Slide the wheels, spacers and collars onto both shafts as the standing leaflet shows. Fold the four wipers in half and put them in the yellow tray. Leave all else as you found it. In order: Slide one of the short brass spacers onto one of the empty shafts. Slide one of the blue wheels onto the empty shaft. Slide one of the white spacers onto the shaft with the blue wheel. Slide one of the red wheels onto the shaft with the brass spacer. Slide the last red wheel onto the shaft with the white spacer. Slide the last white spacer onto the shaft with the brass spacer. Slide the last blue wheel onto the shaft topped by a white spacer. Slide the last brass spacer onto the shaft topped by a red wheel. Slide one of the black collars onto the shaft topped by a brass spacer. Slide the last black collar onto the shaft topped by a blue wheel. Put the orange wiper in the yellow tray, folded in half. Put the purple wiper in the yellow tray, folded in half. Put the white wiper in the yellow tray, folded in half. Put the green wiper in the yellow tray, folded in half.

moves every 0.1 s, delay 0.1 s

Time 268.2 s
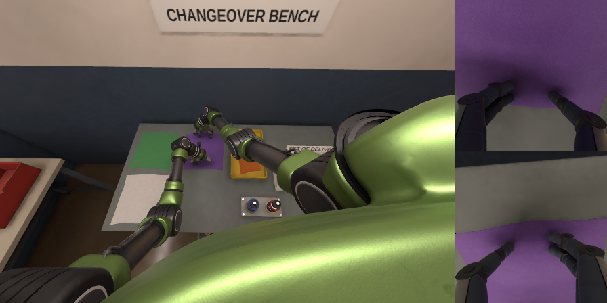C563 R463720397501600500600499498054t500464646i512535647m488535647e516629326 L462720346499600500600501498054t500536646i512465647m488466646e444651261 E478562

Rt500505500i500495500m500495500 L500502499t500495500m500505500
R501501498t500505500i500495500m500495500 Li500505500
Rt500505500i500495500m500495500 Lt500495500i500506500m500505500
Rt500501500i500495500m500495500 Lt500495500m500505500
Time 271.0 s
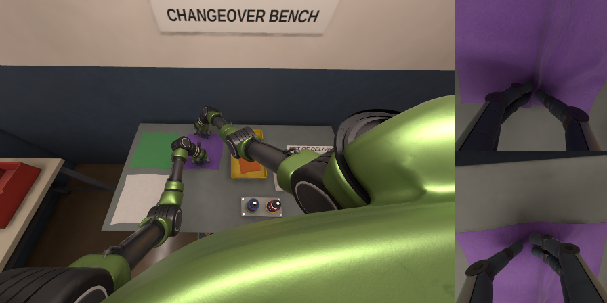C563 R462720397502600500600498498011t500479645i512505646m488508646e515628327 L461720346498600500600502498005t500514645i512494647m488490647e444651261 E478562

Ri500495500 Lt500495500
Rt500504500 Lt500497500
Rt500505500 Lt500489495i500511496m500509497
Rt500505500i500499500 Lt500479488i500519490m500517492
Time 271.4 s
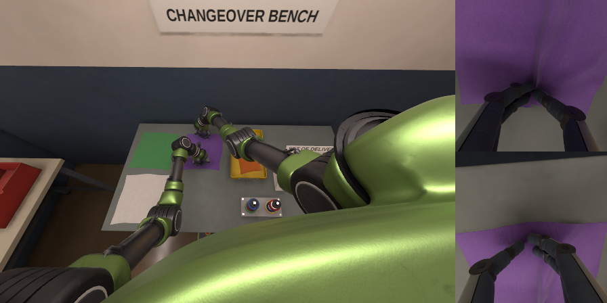C563 R462720397502600500600498498007t500482645i512503647m488509646e515628327 L462720346498600500600502498002t500511646i512495647m488490647e444651261 E478562

Rt500505500 Lt500472482i500524486m500523488
Rt500506500 Lt500475484
Rt500506499i500499499
Rt500506499 Lm500517491
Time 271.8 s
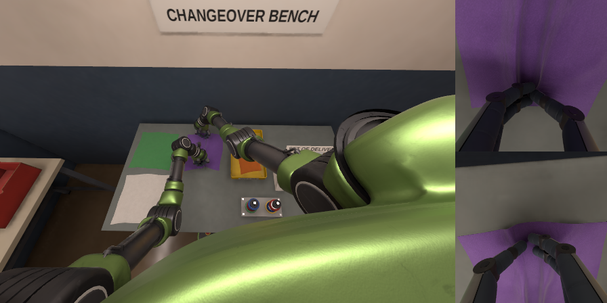C563 R463720397502600500600498498003t500486646i512504648m488509647e515628327 L462720346498600500600502498000t500506643i512497646m488497644e444651261 E478562

Rt500507499
hold
Rt500506500
Rt500506500
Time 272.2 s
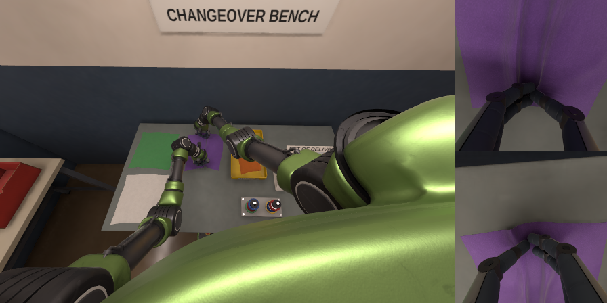C563 R462720397502600500600498498000t500491646i512503647m488509647e515628327 L462720346498600500600502498000t500506643i512498646m488497644e444651261 E478562

Rt500506500
Rt500507499
R503502498t500510495i500493497m500493498
Rt500521488i500484492m500484493
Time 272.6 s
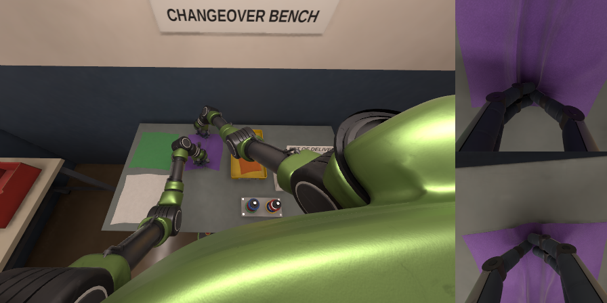C563 R462720397502600500600498498000t500495646i512503647m488508646e515628327 L462720346498600500600502498000t500506643i512497646m488497644e444651261 E478562

Rt500528480i500476486m500477488
Rt500528480
Rt500527481
Rt500521486i500481489
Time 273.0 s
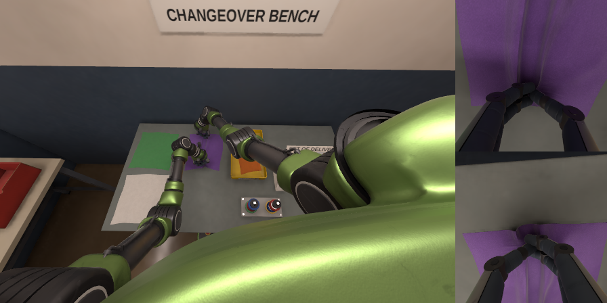C563 R463721397502600500600498498000t500502642i512498644m488502644e515628327 L462720346498600500600502498000t500506643i512497646m488497644e444651261 E478562

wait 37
R500496498 L500498499
R501494498t500520486i500482489m500484491 L500495499t500477486i500522488
R501491498t500511492i500492494m500492495 L500492499t500485491i500513492m500509495
R501489498t500500499i500501499m500499499 L501490499t500496498i500501498m500499500
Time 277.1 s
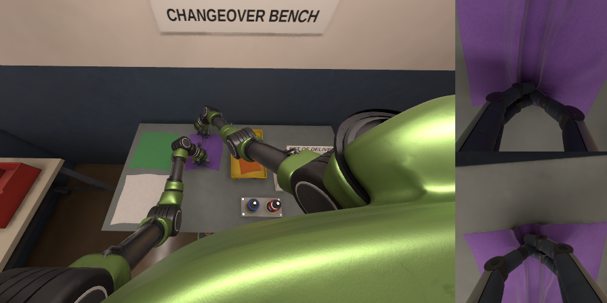C563 R463720397502600500600498498000t500502642i512498644m488502644e516629325 L462720346498600500600502498000t500506643i512498646m488497644e444651260 E478562

R500487498t500482503i500517502m500514502 L501488498t500514502i500483500m500483502
R500486498t500489504i500511503m500506503 L501486498t500508503i500490501m500490503
R500485499t500481504i500518503m500514503 L500485499t500518503i500481501m500483502
R501485498t500479502i500521502m500517501 L500486499t500518501i500481501m500482501
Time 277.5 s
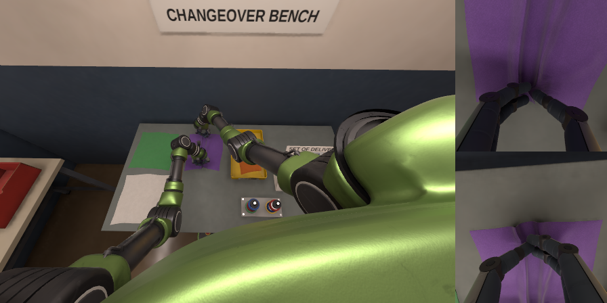C563 R463716397502600500600498498000t500492643i512506645m488510645e517631323 L462716346498600500600502498009t500514644i512488646m488487646e444652260 E478562

R501488498t500475500i500525500m500524500 L500489499t500523500i500476500m500477500
R501491499t500473500i500528500m500527500 L500492499t500524500i500475500m500475500
R500494499t500479500i500522500m500522500 L500495499
Li500490500
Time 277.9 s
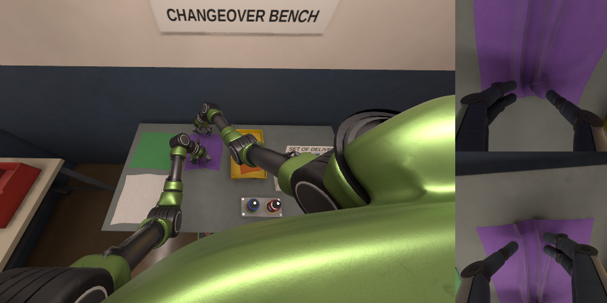C563 R463712397502600500600498498055t500463646i512535647m488535647e518633322 L462712346498600500600502498061t500540646i512462647m488462647e444652259 E478562

hold
hold
hold
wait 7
R503504499500501501500 L500504499500501499500
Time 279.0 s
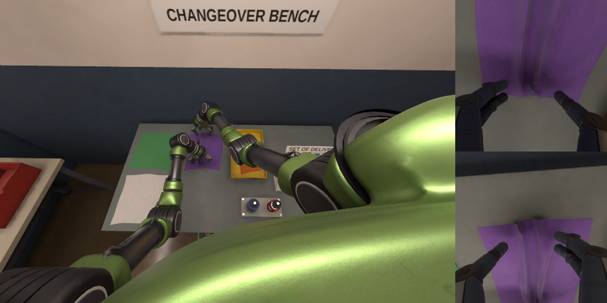C563 R463712397502600500600498498074t500454646i512545647m488545647e518633322 L462712346498600500600502498074t500546646i512456647m488455647e444652259 E478562

R505509499500502501500 L500509499
R506514498 L500514499500501499500
R505515498 L500515499
R504514498 L500514499
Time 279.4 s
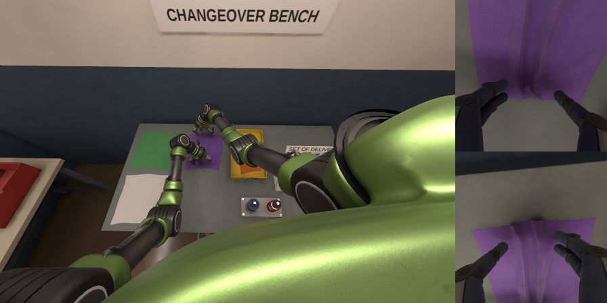C563 R464716396501600500600498497074t500454646i512545647m488545647e518633322 L462716346499600500600501497074t500546646i512456647m488455647e444651260 E478562

R502512499 L500512499
R501509499 L500509499
R500506499 L500506500
L500504500
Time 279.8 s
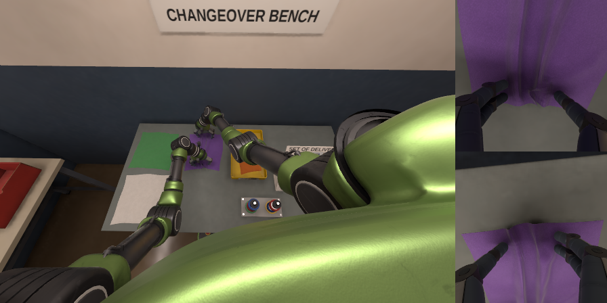C563 R465720397502600500600498496074t500454646i512545647m488545647e518631324 L462720346499600500600501497074t500546646i512456647m488455647e444651261 E478562

R500501498
hold
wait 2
Rt500490500i500509500m500509500 Lt500510500i500491500m500492500
R501500498t500481499i500518499m500515500 L500501499t500521499i500483500m500483500
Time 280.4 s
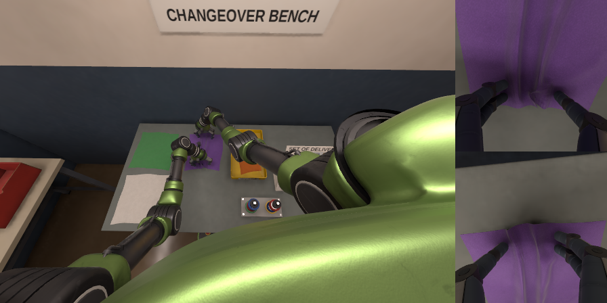C563 R464720397501600500600499496075t500454646i512546647m488546647e517631324 L461720346499600500600501497075t500547646i512454647m488454647e444651261 E478562

Rt500478499i500520499m500514500 Lt500531498i500477500m500476500
Rt500482498i500517498 Lt500529495i500480499m500481499
R500500499t500489498i500507499m500504499 Lt500521495i500484498m500485498
Rt500497500i500499501m500501500 Lt500508497i500493498m500491498
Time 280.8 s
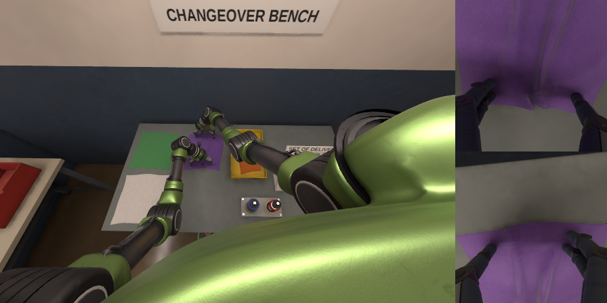C563 R465720397501600500600499497113t500432644i512566646m488559647e517631324 L461720346499600500600501497126t500579642i512431647m488432647e444651261 E478562

Rt500511503i500491502m500495501 Lt500494503i500499500
Rt500522503i500484502m500488501 Lt500489504i500502501m500501501
Rt500531502i500479502m500481501 Lt500490504m500504501
Rt500527500i500481501m500482500 L501499499t500494501i500502500
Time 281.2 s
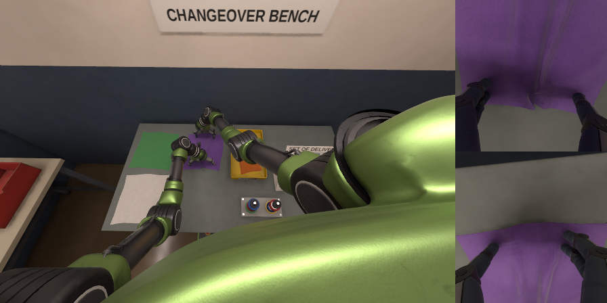C563 R464720397501600500600499497089t500446647i512553648m488550648e517631325 L462720346499600500600501497126t500574645i512430647m488428646e444651261 E478562

R502501498500500500500t500518499i500487500 Lt500496502i500502501m500502501
Rt500510498i500490498m500492498 Lt500491503i500506502m500506502
Rt500507498i500489498m500493498 Lt500485504i500511503m500511503
Ri500489499m500494499 Lt500486503i500510502m500510502
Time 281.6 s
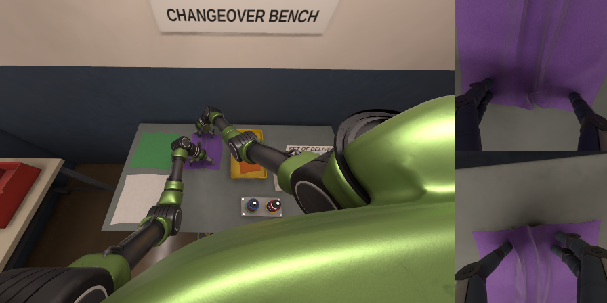C563 R464720397501600500600499496060t500462645i512542647m488536646e517631325 L462720346499600500600501497117t500568647i512434648m488433648e444651261 E478562

Rm500495500
Rt500502500i500494500 Lt500495501i500503500m500503500
Lt500498500i500500499m500500499
Lt500500499i500498499m500498499
Lt500501499
Rt500500501 Lt500501499i500498499
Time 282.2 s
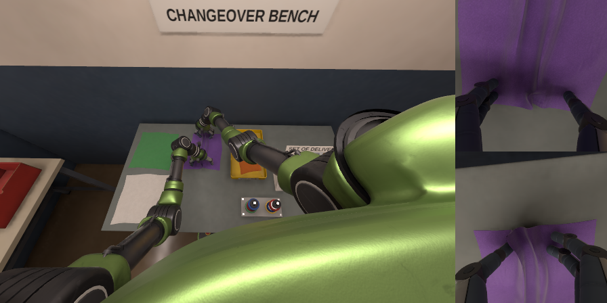C563 R464720397501600500600499496053t500465645i512539647m488532646e517631325 L462720346499600500600501497107t500563647i512439648m488438648e444651261 E478562

Lt500501499
Lt500502499i500498499m500498499
hold
Ri500497500 Lt500501500
Lm500499500
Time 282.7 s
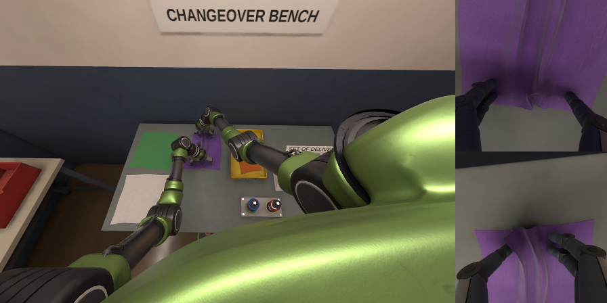C563 R464720397501600500600499497051t500466645i512536647m488532646e517631324 L462720346499600500600501497110t500564646i512437647m488436647e444651261 E478562

R501500498500500502500
R502499498500500505500t500499500i500498500m500501500 L501500499500501502500t500502500i500499500m500499500
R503497498500500510500m500503500 L502499499500501503500i500498499
R504496498501500513500i500499500 L503497499500500505500t500502499
R507496498501500515500 L504497499500500506500t500503499m500499499
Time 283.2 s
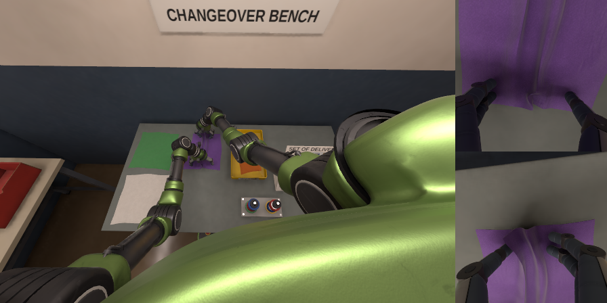C563 R465720397496600500600504496052t500465646i512536647m488532646e520633323 L462720346498600500600502497111t500564646i512437647m488436647e444651261 E478562

R509496498500500515500i500498500 L505497499501500507500i500499500
R512496497500500515500 L507497499501500507500t500503499
R514496497500500514500 L508497498500500507500t500503499
R516497497500500511500 L508497498500500506500
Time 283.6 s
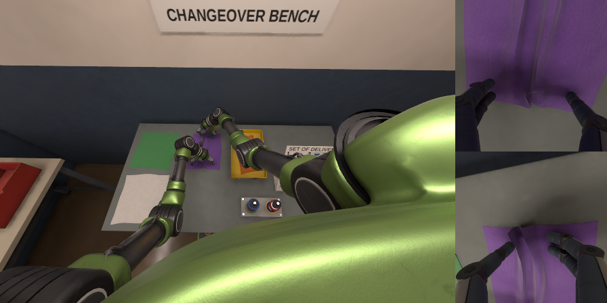C563 R467718396477597501597523497052t500465646i512533646m488534646e527639318 L463719346490600500599510497113t500565646i512435646m488435646e446651260 E478562

R516497497500500507500 L509498498t500504499
R516498497500500504500i500502500 L509499498
R514499497 L509500498
R515500497 L509500498
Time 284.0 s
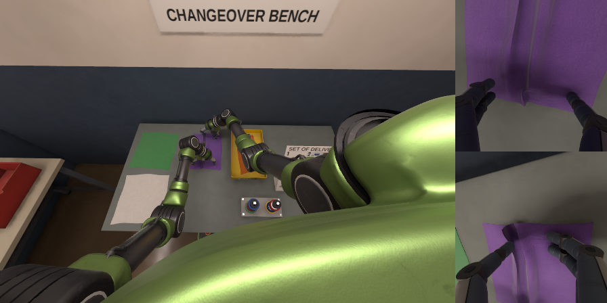C563 R472717396469595501595531497052t500465646i512533646m488534646e531642316 L466718345486599500599514497115t500567645i512435647m488435646e447651260 E478562

R514499497 L509500498t500502500
R514499497 L508500498
R514499497m500501501 L508500498
R513500498 L507500498
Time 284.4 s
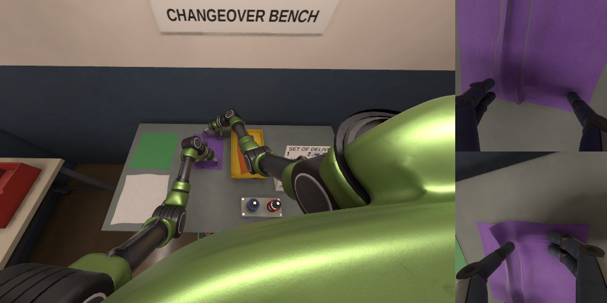C563 R477717395469595501595531497052t500465646i512534646m488534646e534643314 L469718345486599500599514497115t500567646i512435647m488435646e448651260 E478562

R511500498 L507500498
R508500498m500501500 Lt500502499
L503500499
R503499498m500502500 L502500499t500501499
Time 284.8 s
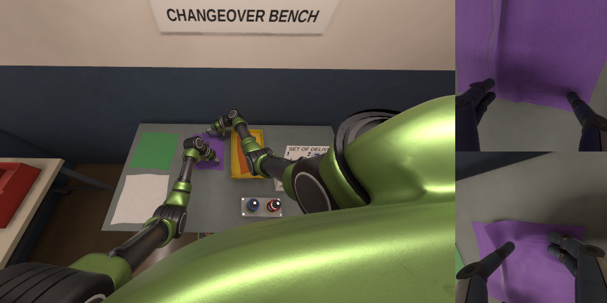C563 R480718395469595501595531497052t500465646i512534646m488533647e535644313 L471718345486599500599514497115t500567646i512435647m488435646e449651260 E478562

Ri500502501 Lt500501500
R501499499m500503500
hold
hold
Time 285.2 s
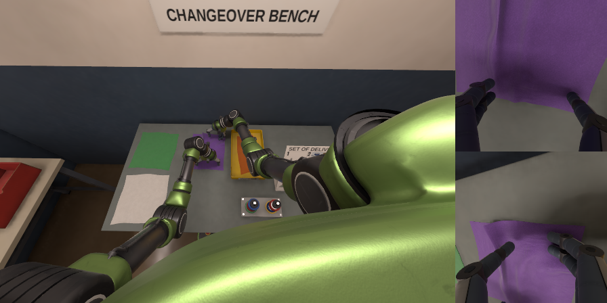C563 R481717395469595501595531497052t500465646i512533647m488535646e535644313 L471718345486599500599514497115t500567646i512435647m488435646e449651260 E478562

R500497499i500503500 L500497499
R500494499t500504500i500497500m500497500 L500494499
R498492500500501499500t500505500i500495500m500496500 L500492499
R495491501500502498500i500495500m500495500 L499490499t500496500i500504500m500505500
R486492502500502497500t500501500i500499500m500499500 L498493499t500488500i500512500m500513500
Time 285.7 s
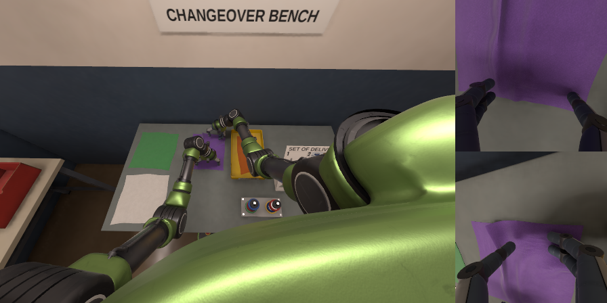C563 R481716395470595501595530496047t500468646i512531647m488533646e535644312 L471717345486599500599514497116t500568645i512435647m488435646e448651259 E478562

R477493502500502497500t500506499i500496499m500496500 L496496499500500499500t500488500i500512500m500513500
R471496502500502497500t500501500i500499500m500498500 L495498498500501498500t500488500i500512500m500513500
R472499501500501497500t500505499i500496499m500496499 L494499498500501497500t500488500i500512500m500513500
R477503501t500498500i500501500m500499500 L494499498500501497500t500488500i500512500m500513500
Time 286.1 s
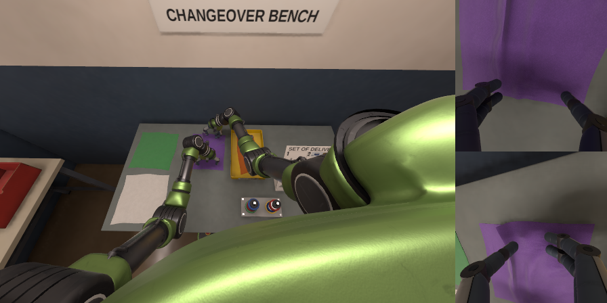C563 R473714396473596502596527493040t500472645i512529646m488530646e530642315 L470715345487599500599513496089t500555646i512448647m488449646e448652259 E478562

R484507500501500497500 L494500498500500497500t500488500i500512500m500513500
R490508499i500501501 L493499498500500497500t500488500i500512500m500512500
R496508499 L493499498500500497500t500488500i500512500m500512500
R498506499500500500500 L493499498500501497500t500488500i500511500m500505500
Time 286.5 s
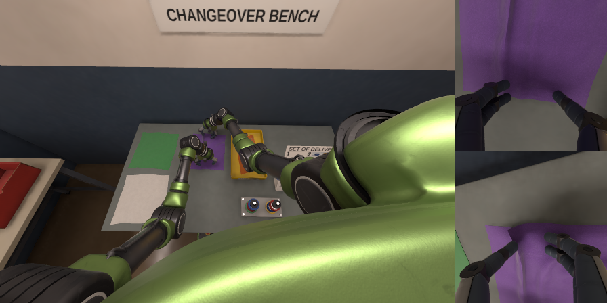C563 R468717396476597502597524494042t500470645i512529647m488529646e528640317 L468715344491600500600509496060t500540646i512462647m488464646e447652259 E478562

R500505499 L494500498500501497500t500495500i500505500m500505500
R501503498 L493500498500501497500t500495500i500504500m500503500
R503501498 L493500498500501497500t500494498i500505499m500506499
R506501498 L493500499500501497500t500498500i500502500m500502500
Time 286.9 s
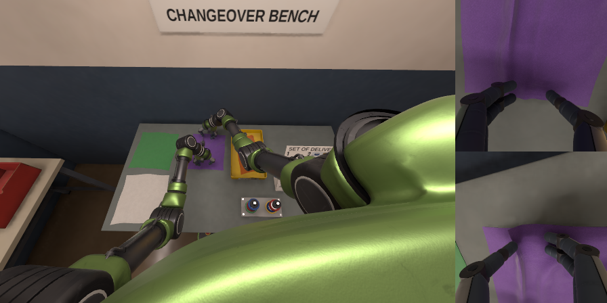C563 R468718397476597502597524493042t500470645i512528647m488529646e527640318 L466715344495600500600505495045t500532646i512469647m488470646e446652259 E478562

R509501498 L494500499500500497500t500494498i500505499m500504499
R511501497i500502500 L494499499500500497500t500501501i500499501m500499501
R512500497i500504500m500502501 L496499498
R512500497i500505500 L497499498t500503501
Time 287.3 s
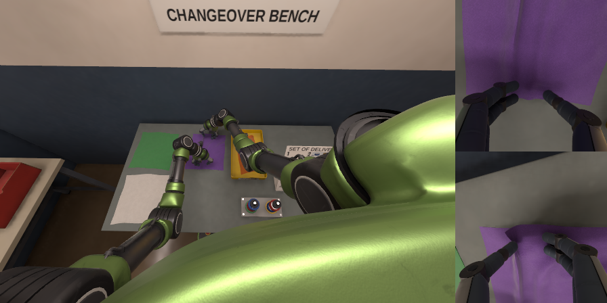C563 R470719396476597502597524494039t500470645i512526646m488527646e529640317 L464715344498600500600502495037t500527644i512473646m488473646e445652259 E478562

R512500498i500505500m500503501 Li500499500m500499500
R511500498i500505501m500504501
R509500498
Rm500505501
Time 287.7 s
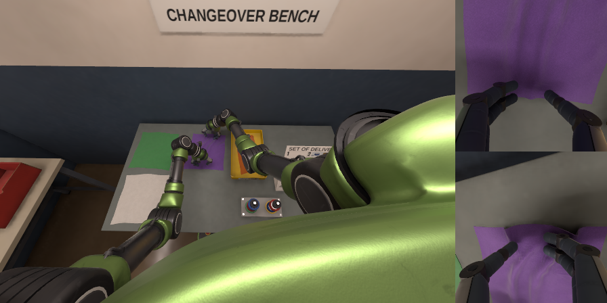C563 R474719396476597502597524494040t500470645i512528646m488527646e531642315 L463715344499600500600501494042t500530646i512471647m488471647e444652259 E478562

Ri500505501m500505501
Rm500505501
Rm500505501
Rm500506501
Ri500505501
hold
Rm500506501
Rm500506501
R501501499500500498500i500505501 L500501499
R501501499500500496500m500506501 L501503499
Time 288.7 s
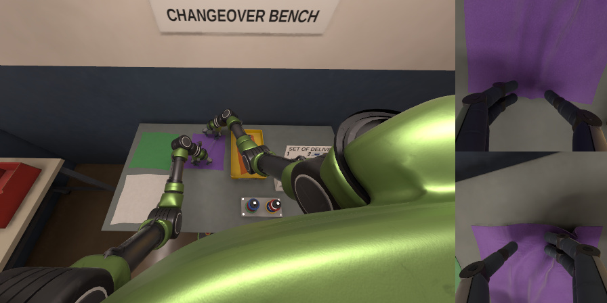C563 R475718396476597502597524494041t500470645i512529646m488528647e531642315 L463715344499600500600501494042t500530646i512471647m488471647e445652259 E478562

R500502499500500493500 L501505499
R499503499499500490500m500507501 L502507498
R498503499499500488500 L501508498
R498504499499500488500 L501508498
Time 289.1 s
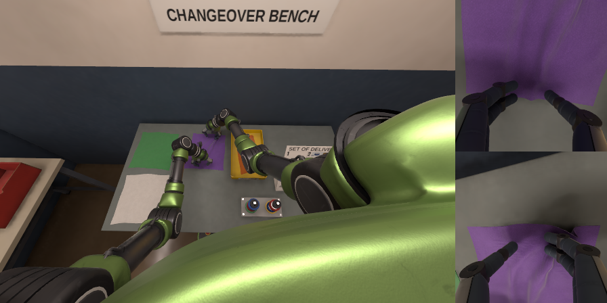C563 R475719396484599501598516493042t500470645i512529646m488529647e528641316 L464717344499600500600501494042t500530646i512471647m488471647e445652259 E478562

R499504499500500488500 L501507499
R499503499500500489500 L501505499
R500503499500500491500 L501504499
Rm500505501 L500503499
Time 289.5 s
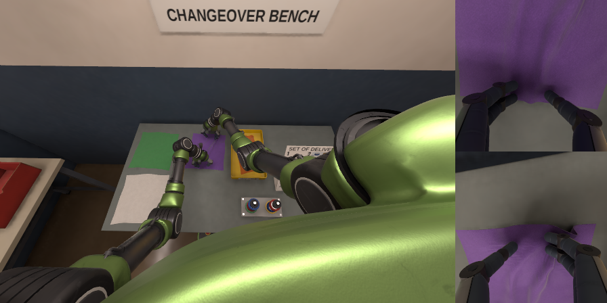C563 R474720396497600500600503493043t500470645i512529646m488530647e525638318 L464720344499600500600501494042t500530646i512471647m488471647e445652259 E478562

R501502498500500497500 L500502499
L500502499
R502502498m500504501 L500503499500500500500
Ri500503501
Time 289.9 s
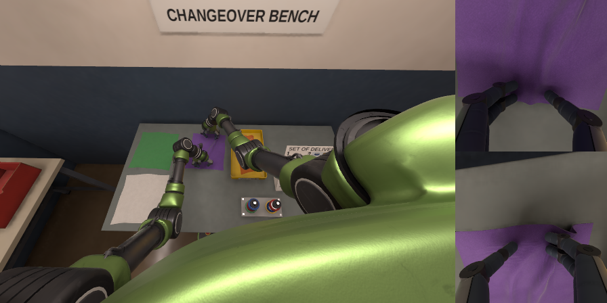C563 R474720396501600500600499493043t500470645i512530647m488530647e524638319 L464720344499600500600501494042t500530645i512471647m488471646e445652259 E478562

Ri500502500m500502500
Rt500504500i500497500m500497500
Rt500507499i500494499m500494499
Rt500508499i500494499m500493499
R501502499i500494499
Rt500504499
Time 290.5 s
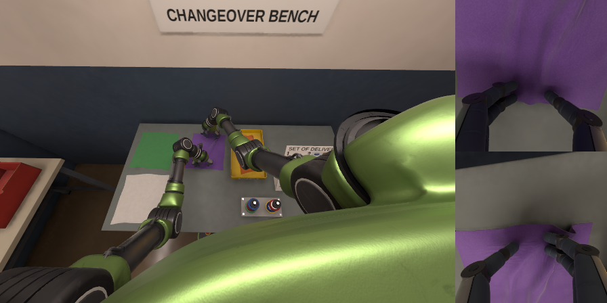C562 R474720396501600500600499493037t500473645i512527646m488528646e524638319 L464720344499600500600501494042t500530645i512471647m488471646e444652259 E478562

Rt500502500i500498500 Lt500501501
Rm500499500 Li500501500
Rt500503500i500498500m500498500 Lt500497501i500505500m500504501
Rt500512497i500491498m500491498 Lt500495500m500505500
Rt500523492i500483495m500483495 Li500505500
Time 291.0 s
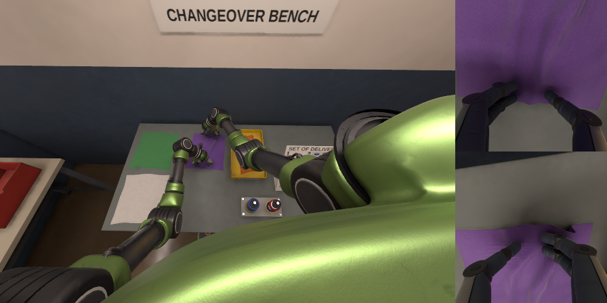C562 R474720396501600500600499493031t500476645i512523646m488524646e524638319 L464720344499600500600501494041t500529646i512473647m488471647e444652260 E478562

Rt500528487i500478492m500478492 L500503499t500499500i500505500m500506500
Rt500522489i500480493m500481493 Li500505500
Rt500514494i500486496m500486496 Li500505500m500506500
Rt500509497 Li500505500m500501500
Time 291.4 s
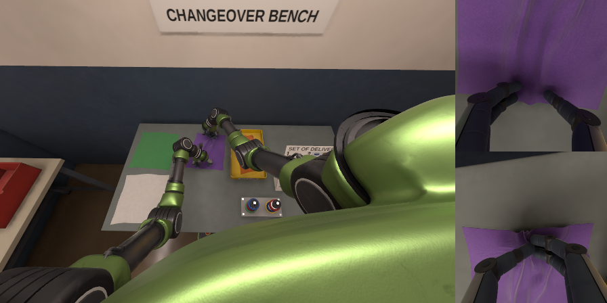C563 R474721396501600500600499493000t500499636i512506641m488508641e524638319 L464720344499600500600501494037t500529646i512478647m488472647e444652259 E478562

Rt500509497i500489497m500487496 Li500505500m500501499
Rt500511495i500488495m500486494 Li500505500
Rt500512494i500487494m500485493 Li500505500
Rm500485493 Li500505500m500501500
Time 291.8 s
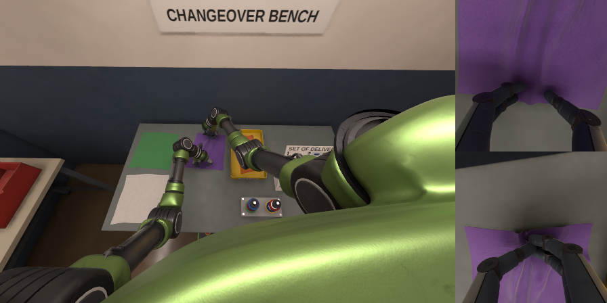C562 R474720396501600500600499493000t500499638i512505642m488507643e524638319 L464720344499600500600501494034t500529646i512484647m488472647e444652259 E478562

Rt500513493i500487494m500484492 Li500505500
Li500505500
Rm500484492 Li500506500
Ri500486494 Li500506500
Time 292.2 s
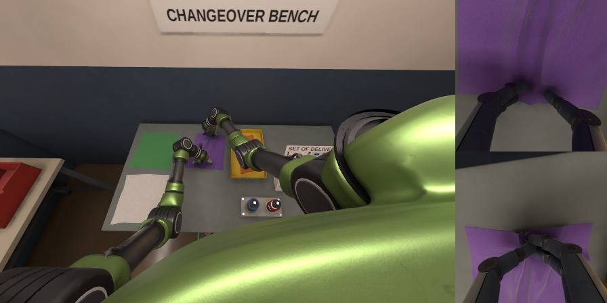C562 R474720396501600500600499493000t500499638i512504643m488507644e524638319 L464720344499600500600501494032t500529646i512489647m488473647e444652260 E478562

Li500506500
Rt500514493m500483492 Lt500492498i500506497m500505499
Ri500486493 Lt500480494i500515493m500514496
Lt500470488i500522488m500523493
Rt500515492i500485493m500482491 Lt500471487i500520489m500522492
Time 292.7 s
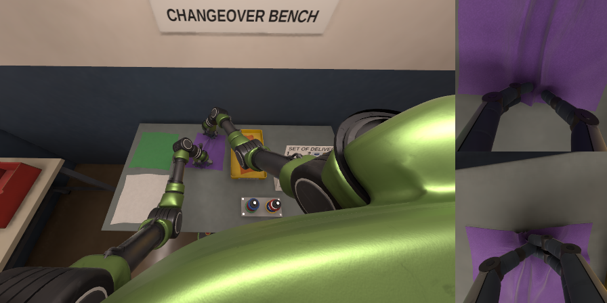C562 R474720397501600500600499493000t500500639i512504643m488507645e524638319 L464720344499600500600501494014t500519643i512498644m488480645e444652259 E478562

R501502498 Lt500480491i500516492m500517494
Li500518492m500510497
Rt500515491i500484492 Lt500483492i500519491
R501503498m500481490 Lt500483492i500521490m500506499
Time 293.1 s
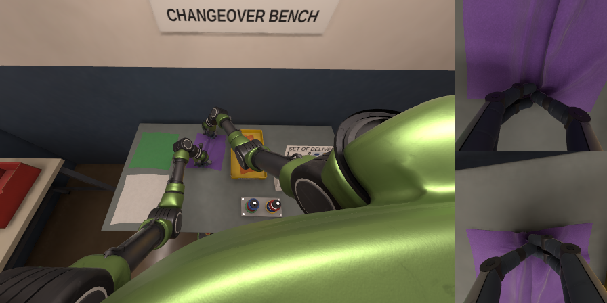C563 R474720396501600500600499493000t500500639i512504644m488507645e524638319 L464721344499600500600501494000t500509640i512499645m488497640e444652259 E478562

L500501499i500522489m500506498
Lt500482491i500522488
L500502499i500523487m500507497
Lt500481490
hold
hold
Lm500508497
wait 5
R501502498 L500501499
R501500498 L500499499
R501498498 L500497499
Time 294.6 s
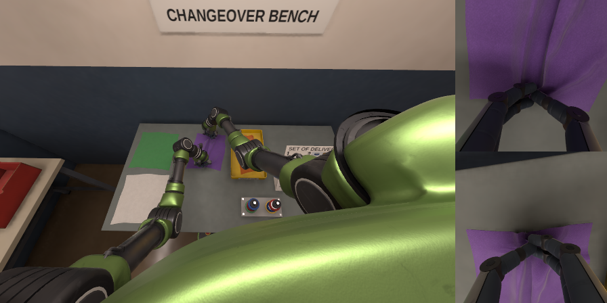C563 R474720396501600500600499493000t500500639i512504644m488507645e524638319 L464720344499600500600501494000t500509641i512500646m488498641e444652259 E478562

R501496498 L500495498
R501493498 L500493498t500480490m500508496
R500491498 L500491498
R500489499 L500489499
